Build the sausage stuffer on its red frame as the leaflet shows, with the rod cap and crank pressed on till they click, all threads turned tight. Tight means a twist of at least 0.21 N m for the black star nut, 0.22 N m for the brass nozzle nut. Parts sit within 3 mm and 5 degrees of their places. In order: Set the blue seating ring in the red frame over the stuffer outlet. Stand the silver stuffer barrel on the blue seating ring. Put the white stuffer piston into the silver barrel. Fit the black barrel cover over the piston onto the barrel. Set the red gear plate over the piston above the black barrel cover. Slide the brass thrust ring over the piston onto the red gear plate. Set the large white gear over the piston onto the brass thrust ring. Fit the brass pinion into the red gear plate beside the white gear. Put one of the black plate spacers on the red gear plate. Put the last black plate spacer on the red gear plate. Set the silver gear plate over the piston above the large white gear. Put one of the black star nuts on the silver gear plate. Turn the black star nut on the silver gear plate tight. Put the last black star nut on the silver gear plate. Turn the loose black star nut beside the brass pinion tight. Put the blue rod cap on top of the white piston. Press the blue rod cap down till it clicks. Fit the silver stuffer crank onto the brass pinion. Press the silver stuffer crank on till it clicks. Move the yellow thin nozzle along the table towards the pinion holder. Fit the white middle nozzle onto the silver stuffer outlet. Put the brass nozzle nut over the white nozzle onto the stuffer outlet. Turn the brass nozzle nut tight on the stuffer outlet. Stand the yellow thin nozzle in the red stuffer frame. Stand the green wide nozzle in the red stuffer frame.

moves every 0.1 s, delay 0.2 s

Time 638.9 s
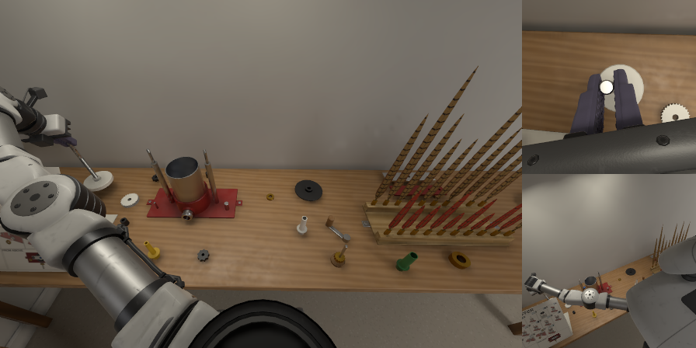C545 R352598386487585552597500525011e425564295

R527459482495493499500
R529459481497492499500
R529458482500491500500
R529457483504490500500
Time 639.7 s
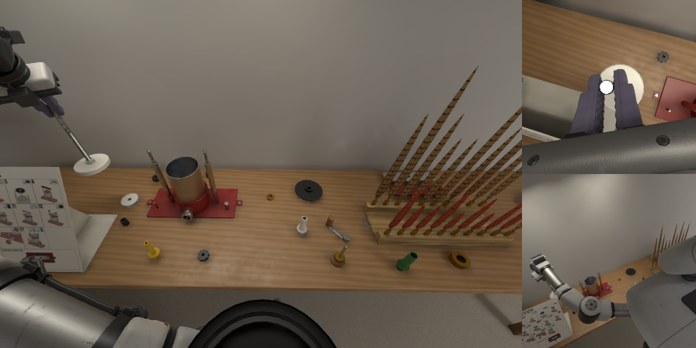C545 R374563373477586546587497549011e419543264

R512478494508495499500e496504486
R507487496505497499500
R503493498503499499500
R501496499
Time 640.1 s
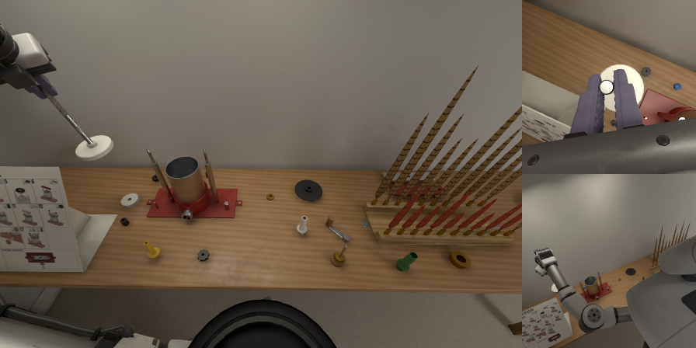C545 R381551369473580554582489556011e418544257

hold
hold
B501498500
B506492500
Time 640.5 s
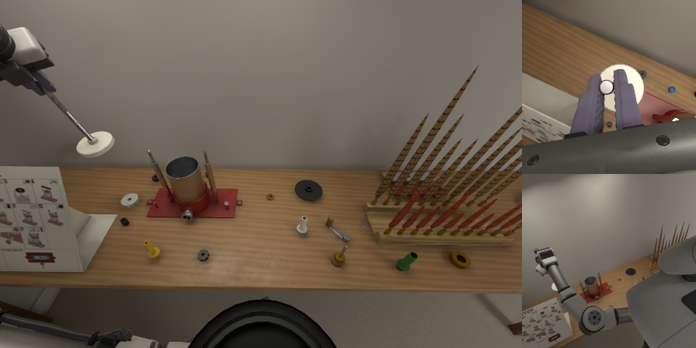C545 R382550369473579555582488556011e418544257

B514483499
B522474499
B527467499
B530464499
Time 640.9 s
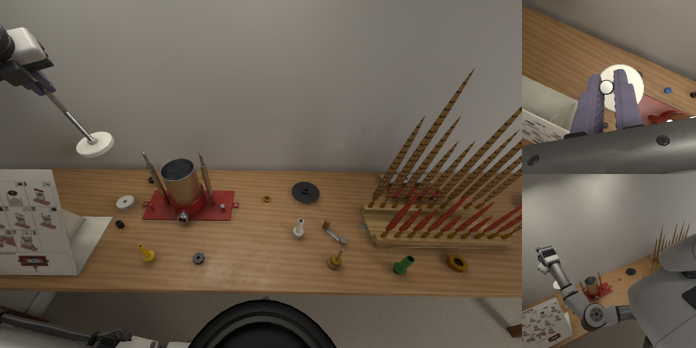C545 R381550369474579555582488556011e417544256

B530464499
B528467499
B524472499
B517480499
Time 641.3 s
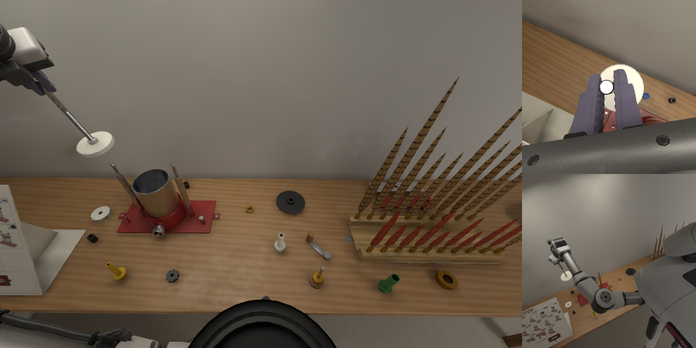C545 R382550369473579555582488556011e418544257

B509489500
hold
hold
hold
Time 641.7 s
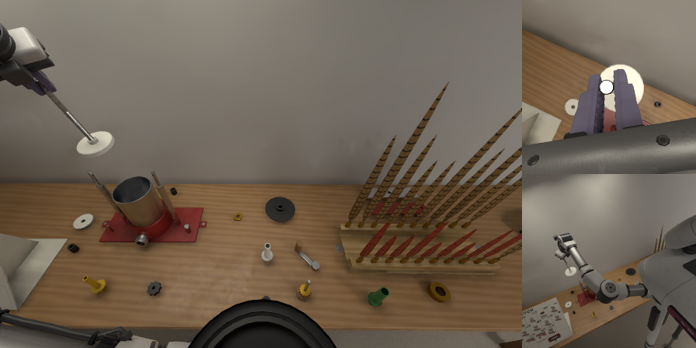C545 R382550369473579555582488556011e418544257

hold
hold
hold
R500498499
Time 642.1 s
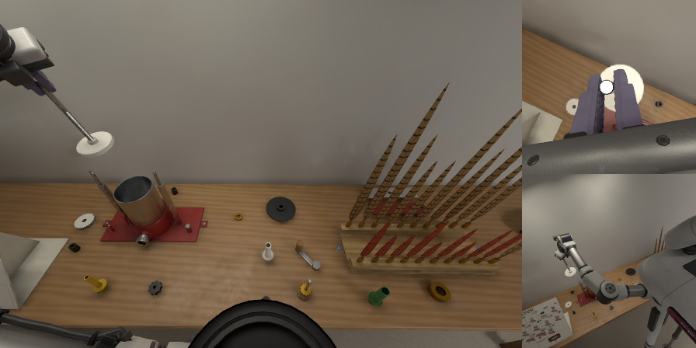C545 R381550369473579555582488556011e418544257

R501493499
R503487498500499500500
R511484494498495500500e503495504
R520486489497491500500e502495501
R531495485496487500500e499501498
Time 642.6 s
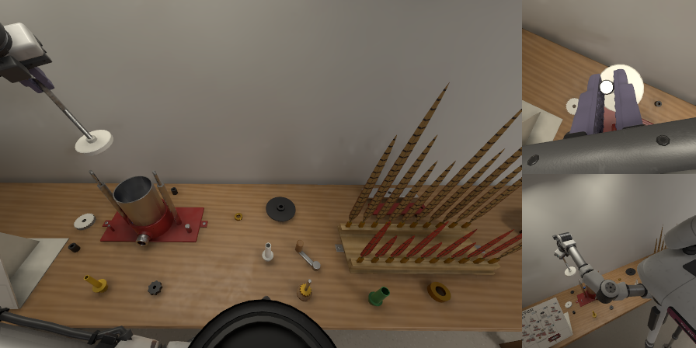C545 R382548368473579555582488557011e419542257

R537503481495484500500e500499495
R540510479494483500500e499502497
R540513479495483501500e500499498
R534518482496485502500
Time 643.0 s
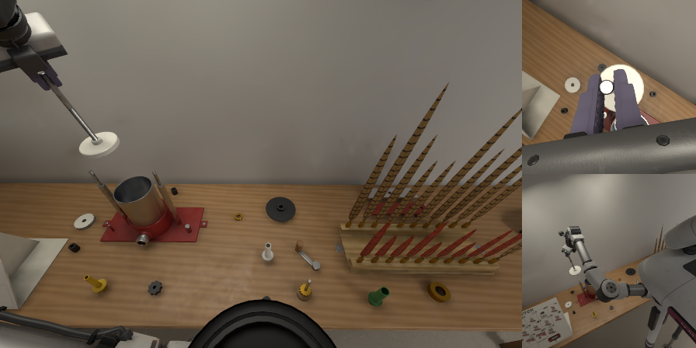C545 R395546361463583542568493573011e419541256

R526523485497488502500
R517526491498492501500
R510526495499496500500
R505519498
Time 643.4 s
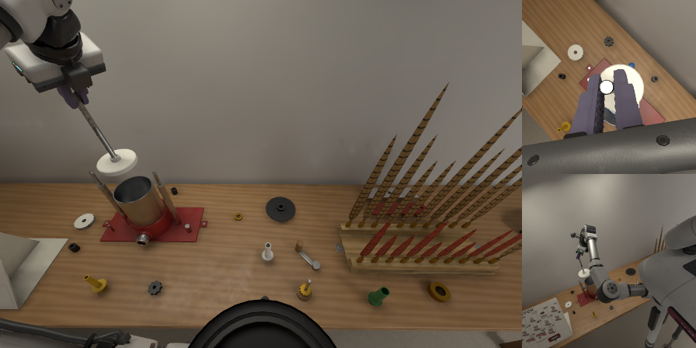C545 R408555354454584529553499585011e419542255

R502512499
hold
hold
hold
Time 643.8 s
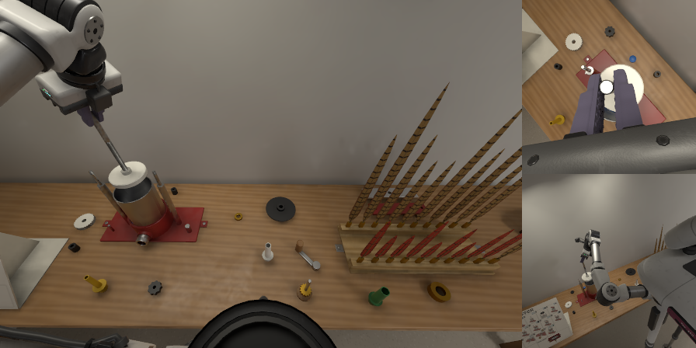C545 R410562354453584528551499586011e418544254

hold
R500499499
hold
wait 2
R502501497499499500500
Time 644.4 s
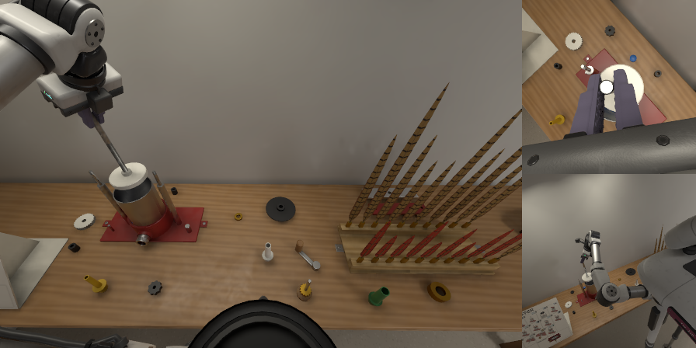C545 R410562354454584528551500586011e418544253

R504504492
R506506488499500501500
R507507487
R505508491
R502508496
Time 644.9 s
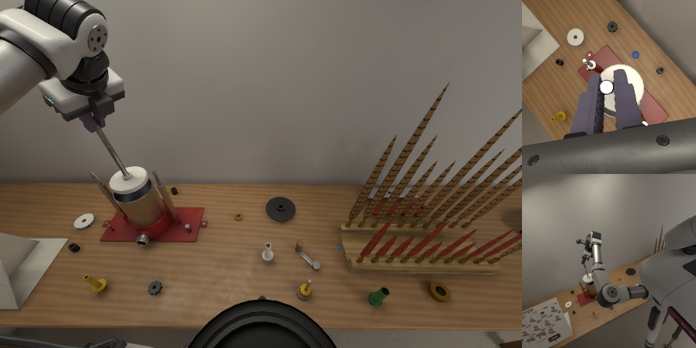C545 R411564351453584527551501586011e417544251

R500506499
R500504499
hold
hold
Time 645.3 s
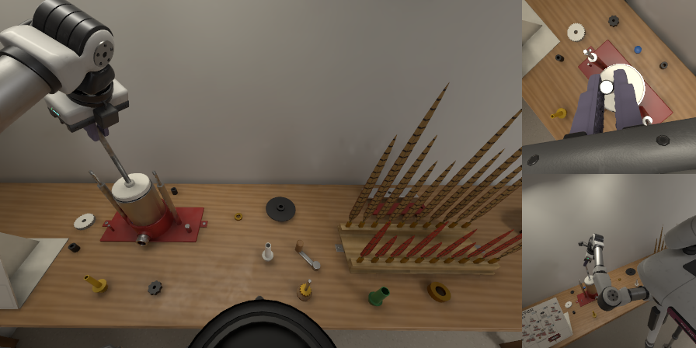C545 R413567348453584527551501586011e417546249

hold
R500504500
R500510500
R500519500
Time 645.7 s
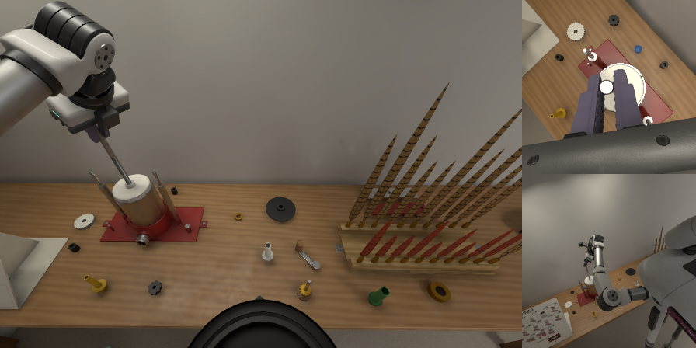C545 R413569348453584527551501586011e416546249

R500526500
R500530500
R501530500
R501530500
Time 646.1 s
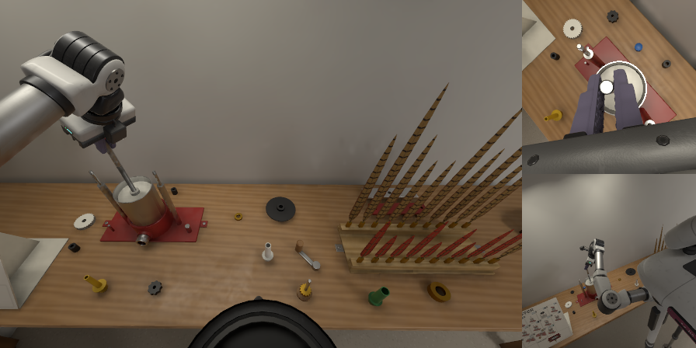C545 R412579348453584527550501586011e415551248

R501529499
R500525499
R500520499
R500514499
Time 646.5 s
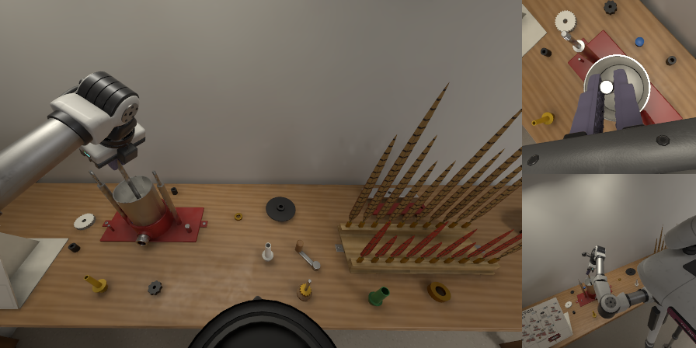C545 R413591348453584527551501586011e413557247

R501508500
R501503500
hold
hold
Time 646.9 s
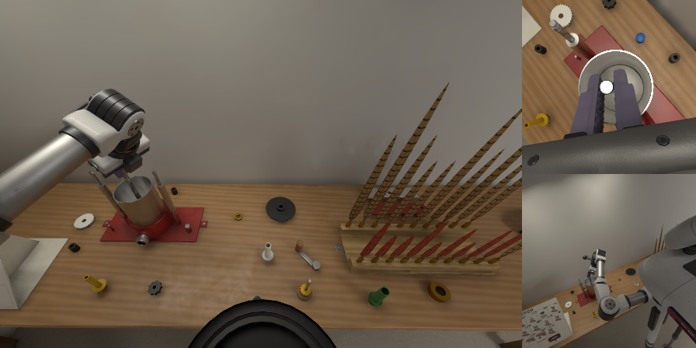C545 R413596348453584526551501586011e413559246

R500500500500500500513
hold
hold
hold
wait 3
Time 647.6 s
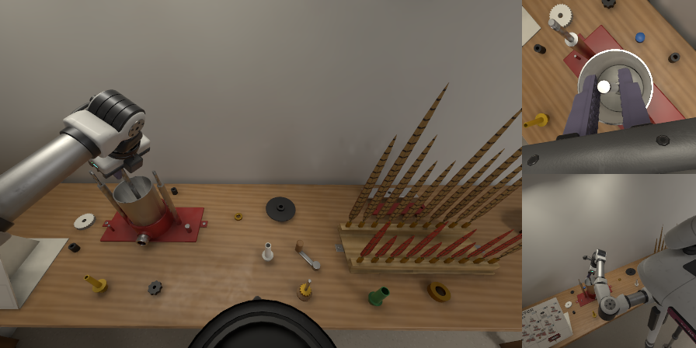C545 R413596348453584526551501586024e413559247

hold
R502495498
R506488496
R511478494
R515472494499501500500
R521476496497505500500
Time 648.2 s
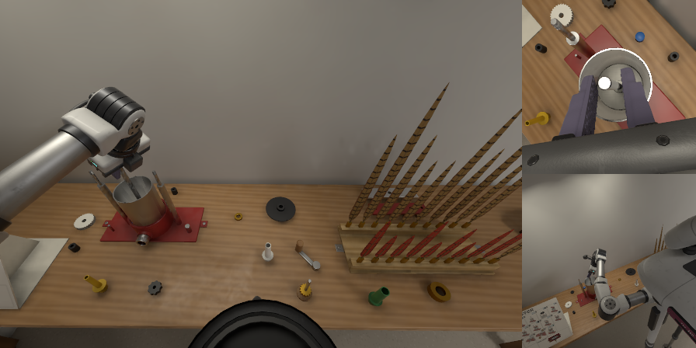C545 R414593347453584526551501586024e413556246

R528487500493510500526
R538503505489516499500e502495521
R546515508486520499500e501500528
R551522509485523499500
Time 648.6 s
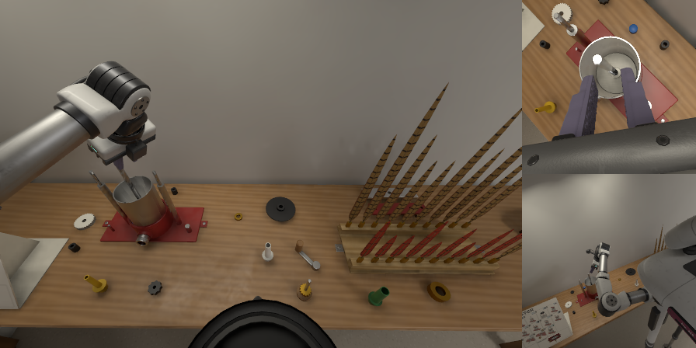C545 R422585346455585526557505582024e415552248

R552523509485524499500
R552522509486525498500
R552523509486525497500
R552523509487525497500
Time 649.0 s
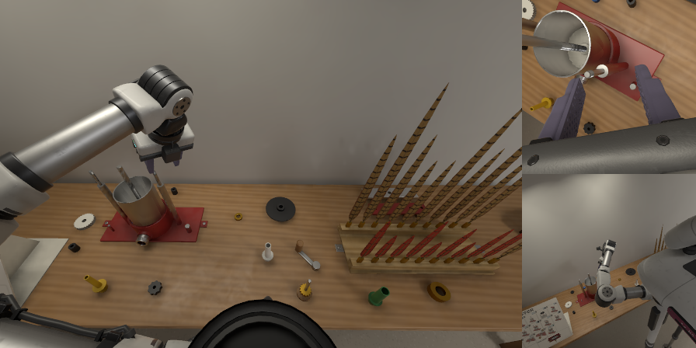C545 R443592349463591521579519558050e416552261

R552522509488526497500
R552522508489526496500
R551522508490526495500e512516538
R552522509490526495500e514518539
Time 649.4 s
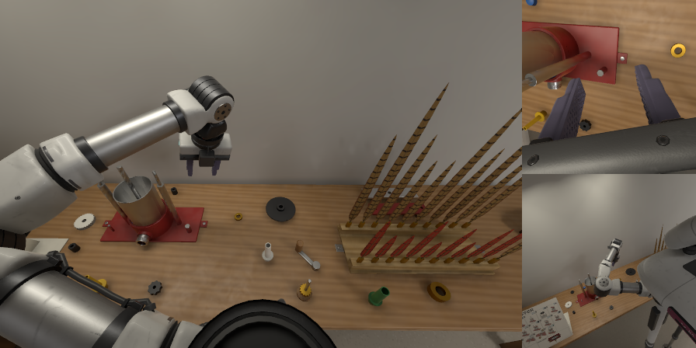C545 R467603353474596514596524516050e420555281

R552522509491527495500e517517539
R552522509492527495500e520516538
R551522508493526494500e521520536
R550524508493526494500
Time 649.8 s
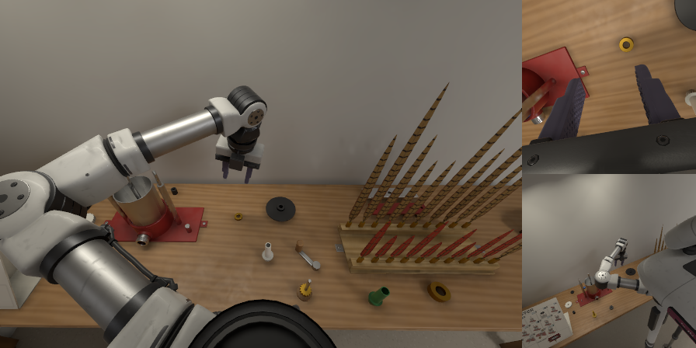C545 R486611356484598509597518481050e425560294

R548527508494525494500
R540529507496520495500
R530531505497515496500
R521531503498511497500
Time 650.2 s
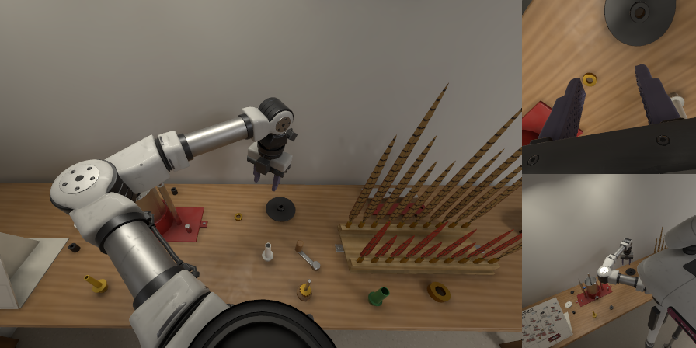C545 R510623360495600502581505442050e437570311

R515531503499508497500
R509529502500505498500
R505527501500503499500
R503519500
